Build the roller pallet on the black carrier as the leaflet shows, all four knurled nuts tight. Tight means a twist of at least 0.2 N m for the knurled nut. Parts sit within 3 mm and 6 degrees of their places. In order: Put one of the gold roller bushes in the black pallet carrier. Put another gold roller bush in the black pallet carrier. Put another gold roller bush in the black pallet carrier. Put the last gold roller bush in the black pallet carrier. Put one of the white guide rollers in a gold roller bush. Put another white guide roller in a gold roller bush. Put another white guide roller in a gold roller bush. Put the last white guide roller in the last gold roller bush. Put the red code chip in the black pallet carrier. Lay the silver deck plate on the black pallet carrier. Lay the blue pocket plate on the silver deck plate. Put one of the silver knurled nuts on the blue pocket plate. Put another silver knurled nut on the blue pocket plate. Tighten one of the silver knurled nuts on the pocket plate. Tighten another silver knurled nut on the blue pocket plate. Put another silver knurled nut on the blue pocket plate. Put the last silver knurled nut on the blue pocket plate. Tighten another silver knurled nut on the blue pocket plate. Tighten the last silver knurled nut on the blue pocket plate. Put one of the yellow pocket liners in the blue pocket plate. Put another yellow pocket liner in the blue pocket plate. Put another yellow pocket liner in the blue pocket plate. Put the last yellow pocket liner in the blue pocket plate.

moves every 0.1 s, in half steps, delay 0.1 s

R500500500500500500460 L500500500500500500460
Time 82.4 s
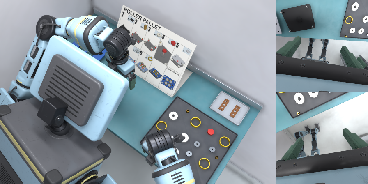C560 R511761325500600500567500426110e531727254 L477731399499600500567500426110e413699435

R512504498500502500460 L502504512500502500460
R531510496500504500460e503524492 L506508529500508500460
R555518494500506500460 L512516552500512500460
R576524489500508500460 L517522573500518500460
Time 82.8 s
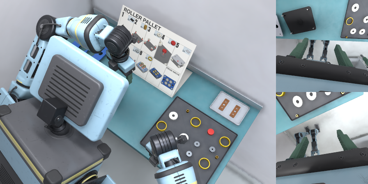C560 R518763324500600500565500424064e531731252 L479732405499600500564500423058e413701437

R589528487500508500460 L517526587500520500468
R595530486500510500473 L519526592500522500500
R597530486500510498500 L518526594502522500500e497526520
R597530486500510498500 L518526594502522500500e502522514
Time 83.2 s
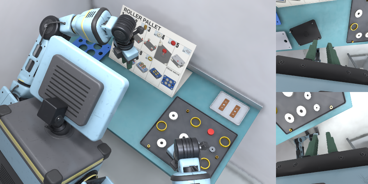C560 R535769321499600500560500420023e531736248 L482737422499600499552500415026e412707441

R597530486500510498500 L519526592500522498500e504522513
R599532486500510498500 L520530594500522498500
R599530488500510498500e505502509 L519526592502522498500
R597530488500510500500e505498509 L518526586502522500500
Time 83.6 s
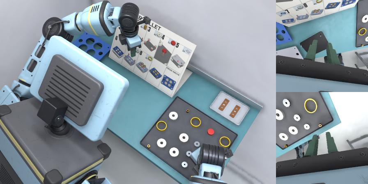C560 R558777317499600500553500415023e531739247 L487744444500600499535499407026e414714445

R599530486502510498500 L514520569502516500500
R599532486500510498500 L511516550502510500500
R597530488500510498500 L508508529
R591528489500510498500
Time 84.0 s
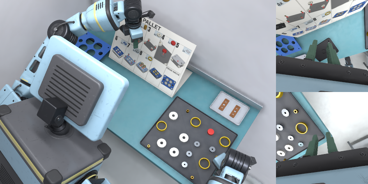C560 R576783313499600500547500412023e532739251 L490747455500600500527500404026e417716444

R576524491500508498500
R555518494500504498500
R531512496500502498500
R512504500
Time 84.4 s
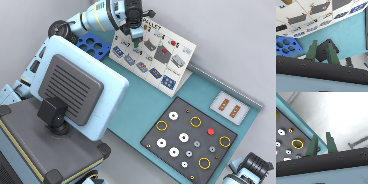C560 R591788311499600500543500410023e536740258 L490747456500600500527500404026e417716444

hold
hold
hold
hold
B500500501
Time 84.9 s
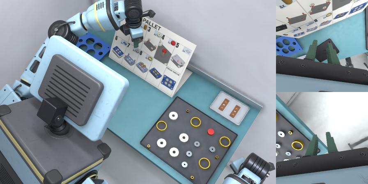C560 R591788311500600500543500410023e536740258 L490747456500600500527500404026e417716444

B498500508
B494499520
B490498533
B486497545
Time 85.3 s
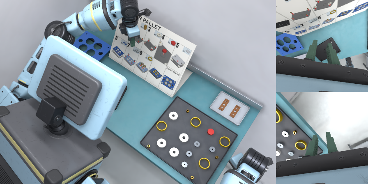C560 R590788319500600500548500412023e538740264 L481747459500600500533500405026e409716443

B483496556
B480495564
B478495570
B477495574
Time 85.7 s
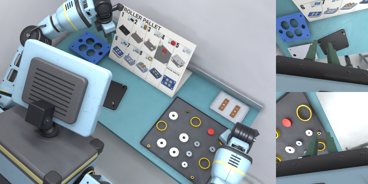C560 R584788343500600500561500421023e541740277 L455747463500600500547500412026e390716438

B477494576
B478494575
B479494572
B481495566
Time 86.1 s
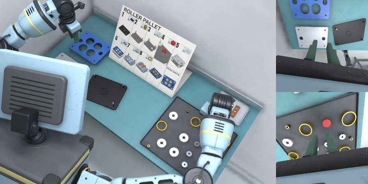C560 R570788375500600500577500437023e542740301 L416747463500600500566500425026e359716423

B483496557
B486497547
B489498536
B493499524
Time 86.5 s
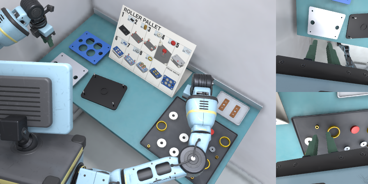C560 R555788395500600500587500450023e540740319 L389747457500600500577500436026e338716408

B497500511
hold
hold
hold
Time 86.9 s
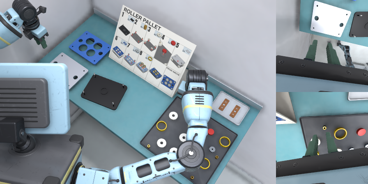C560 R552788399500600500588500453023e538740324 L384747456500600500579500439026e333716403

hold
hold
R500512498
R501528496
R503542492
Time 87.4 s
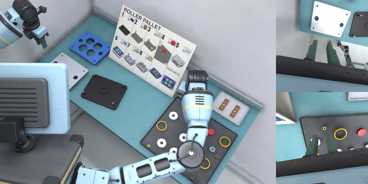C560 R552789399500600500588500453023e539741323 L384747456500600500579500439026e333716403

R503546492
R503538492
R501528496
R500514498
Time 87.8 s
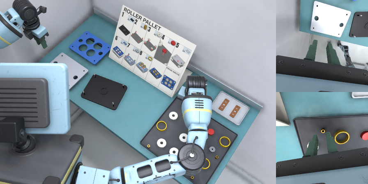C560 R553797397500600500588500453023e539743322 L385747456500600500579500439026e333716403

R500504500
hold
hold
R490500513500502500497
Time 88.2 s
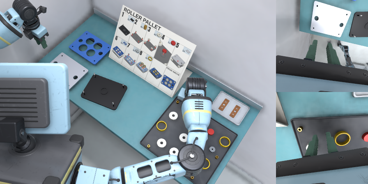C560 R553799397500600500588500453023e539744321 L384747456500600500579500439026e333716403

R478500527500506500500
R466500541500508500500
R461500547500508500500
R466502539500506500500
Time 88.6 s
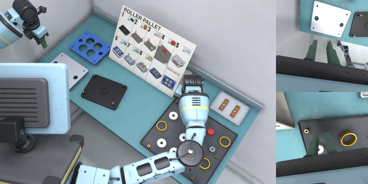C560 R548799402500600500586500450020e538743326 L384747456500600500579500439026e333716403

R476504529500504500500
R488502514
hold
hold
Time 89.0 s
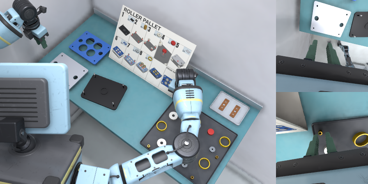C560 R543800409500600500585500447020e536743332 L384747456500600500579500439026e333716403

hold
hold
R497508504502512500500e500494500
R495518507502522502500
R497522506500516502500
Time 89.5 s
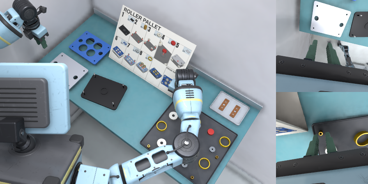C560 R543801409500600501580501440020e536743333 L384747456500600500579500439026e333716403

R500524502
R500520500500502500500
R500516500
R500508500
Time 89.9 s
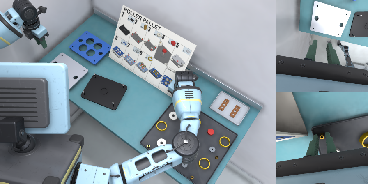C560 R542806409500600500578501438020e536744333 L384747456500600500579500439026e333716403

hold
hold
R500500500500500500480
hold
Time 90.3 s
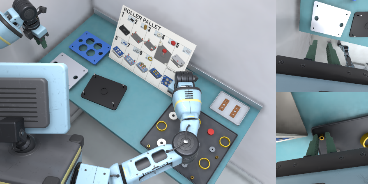C560 R542806410500600500578500438019e536745333 L384747456500600500579500439026e333716403

hold
hold
R500496500
R500476500
R498452500
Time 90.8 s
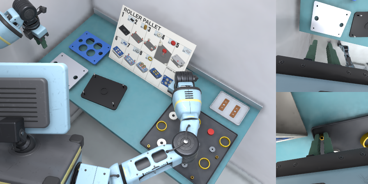C560 R542805410500600500578500438011e536744333 L384747456500600500579500439026e333716403

R487428504
R470418510
R439436519e487472522
R413468530e481474532
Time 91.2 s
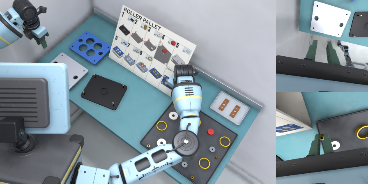C560 R538790411499600501578501438011e534739335 L385747456500600500579500439026e333716403

R400488534e477484543
R396496535
R396500535500500500500
R398504535
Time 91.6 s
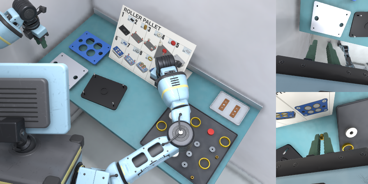C560 R519787418500600500578501438011e531737342 L384747456500600500579500439026e333716403

R398500535
R398500535e458492554
R398500535e451490557
R395500537e445488557
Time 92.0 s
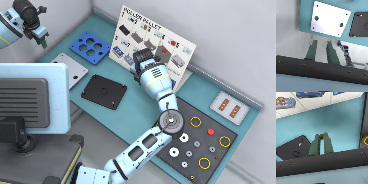C560 R497788426500600500578500438011e523736354 L384747456500600500579500439026e333716403

R396502535
R398498535
R398500535
R398500535
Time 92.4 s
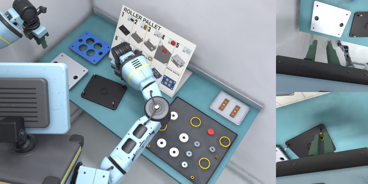C560 R475788435500600500578500438011e510734366 L384747456500600500579500439026e333716403

R398500535e418494549
R397500537e410492545
R400502536500500498500
R406506533
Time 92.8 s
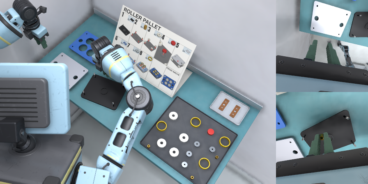C560 R450788444500600500578500438011e487734379 L384747456500600500579500439026e333716403

R432514524
R459518514
R483514508
hold
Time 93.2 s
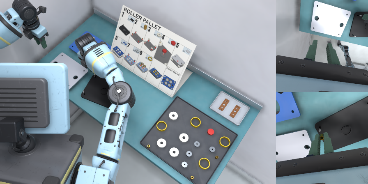C560 R437790448501600500578499438011e477736382 L384747456500600500579500439026e333716403

hold
hold
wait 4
R505510505
R509520509
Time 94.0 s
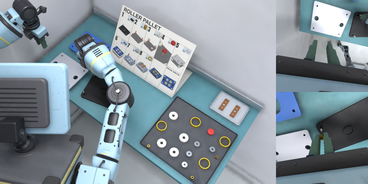C560 R437792449500600500578500438011e476737383 L384747456500600500579500439026e333716403

R505532509
R501538504
R500544500
R500546500
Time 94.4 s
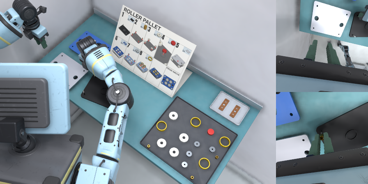C560 R438800450501600500578499438011e476742383 L384747456500600500579500439026e333716403

R500536500e500512502
R500526500
R500512500
hold
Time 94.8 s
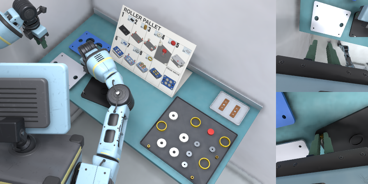C560 R438805450501600500578500438011e476744383 L384747456500600500579500439026e333716403

hold
hold
R500502500498500500513
hold
hold
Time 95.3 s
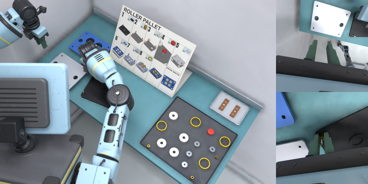C560 R438805450501600499578499438020e476744383 L384747456500600500579500439026e333716403

hold
R500496500
R500478500
R502456498502498500500
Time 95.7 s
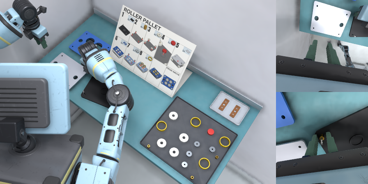C560 R438805450501600499578499438024e475744384 L384747456500600500579500439026e333716403

R507430493502494500500
R518418485500488500500
R543438468498482500500e558462480
R568468449498480500500e588472466
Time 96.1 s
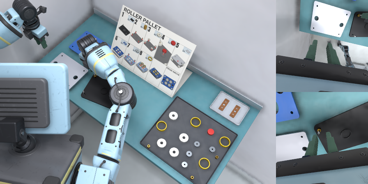C560 R441790448500600500582500443024e479737382 L384747456500600500579500439026e333716403

R584490440500480500500e608486453
R586498436500480502500e605494449
R584500436498480502500
R584500436498480500500
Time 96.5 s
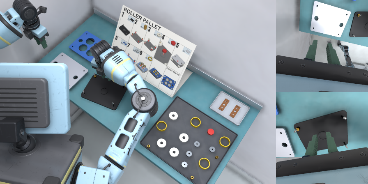C560 R460787433500600500591500458024e504733370 L385747456500600500579500439026e333716403

R584502436498480500500
R586502436500480500500
R584502436500480500500e569502429
R584502438498480500500
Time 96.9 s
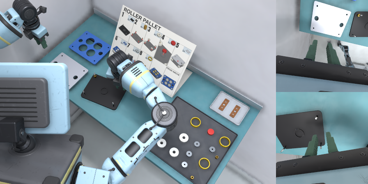C560 R476788420500600501595500470024e518735359 L384747456500600500579500439026e333716403

R584500438498480500500
R584500438498480500500
R584502438500480500500
R584502438500482500500
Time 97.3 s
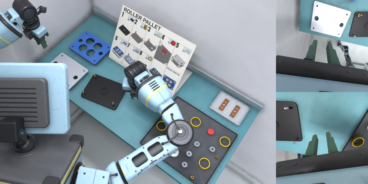C560 R494787407500600500599500485024e531737342 L384747456500600500579500439026e333716403

R584500438500482500500
R584500438498480500500e529510415
R584500438498480500500e524512417
R582500439500480500500e519516416
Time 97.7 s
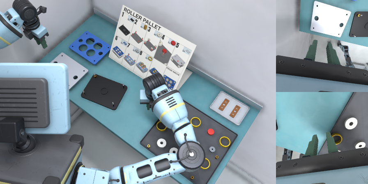C560 R512788393500600500600500500024e539740323 L384747456500600500579500439026e333716403

R584502438500480500500e514516419
R584500438500480498500
R584498440500480498500
R584500440500480500500
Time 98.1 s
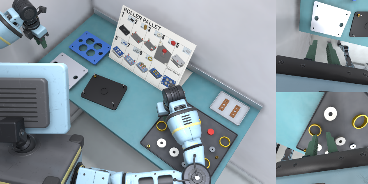C560 R530788379500600501599500515024e542744306 L384747456500600500579500439026e333716403

R586500440500480500500
R586502438500480498500
R584500438500480498500
R584500438500480500500
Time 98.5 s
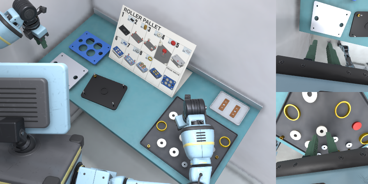C560 R550788363500600501595500531024e541748288 L384747456500600500579500439026e333716403

R584500440500480500500e493514463
R584500440500480498500e493516469
R584500438500480498500e492512475
R583506442500480498500e493506479
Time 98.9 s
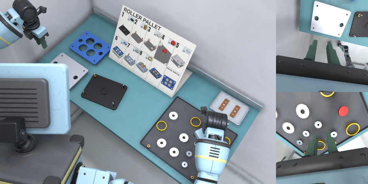C560 R568787349499600501589500545024e539751281 L384747456500600500579500439026e333717403

R568530451498482498500e492504483
R552552463498486498500e494508485
R529556482500492500500
R509546493
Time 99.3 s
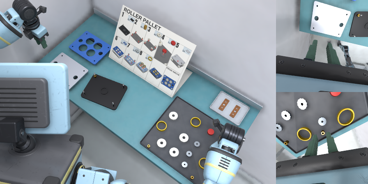C560 R579795341499600500584501554024e538752278 L384747456500600500579500439026e333716403

R500524500
R498508500500500498500
hold
R500500500
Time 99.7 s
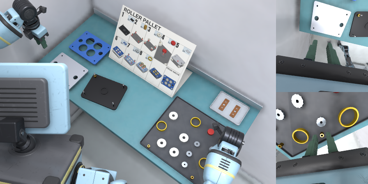C560 R579800341500600500584500554024e538752277 L384747456500600500579500439026e333716403

R502500500
R502508498
R503518494
R501524494
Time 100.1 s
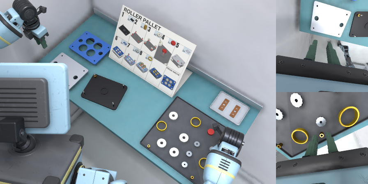C560 R580801340500600500584500554024e538752277 L384747456500600500579500439026e333716403

R501524496
R500518500
R500514500
R500508502
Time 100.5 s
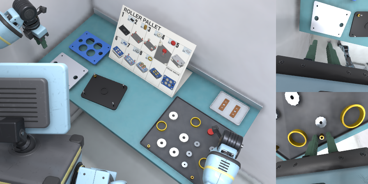C560 R580806340500600500584500554024e538752276 L384747456500600500579500439026e333716403

hold
R500500500
hold
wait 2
R500500500500500500476
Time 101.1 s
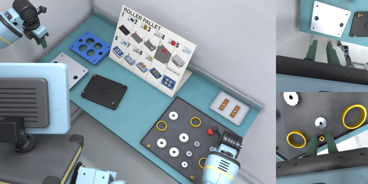C560 R580806340500600500584500554024e538752276 L384747456500600500579500439026e333716403

hold
hold
hold
R500488500
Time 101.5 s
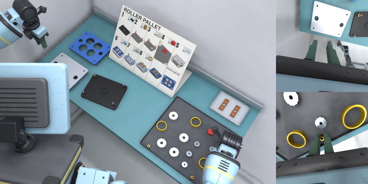C560 R580806340500600500584500554011e538752276 L384747456500600500579500439026e333716403

R500466500
R493440503
R482420510
R460426522
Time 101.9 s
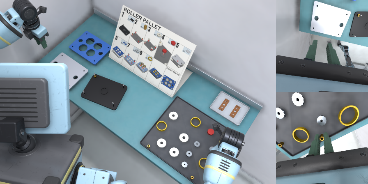C560 R579797340500600500584500554011e538752276 L385747456500600500579500439026e333716403

R432452536e502500512
R412478546e504502515
R406492551e506498517
R403500552e504494525
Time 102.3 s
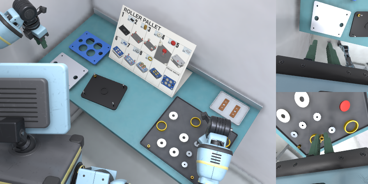C560 R562787350501600500584499554011e539751279 L384747456500600500579500439026e333716403

R401502552
R403500552500500502500
R403502552
R403502552
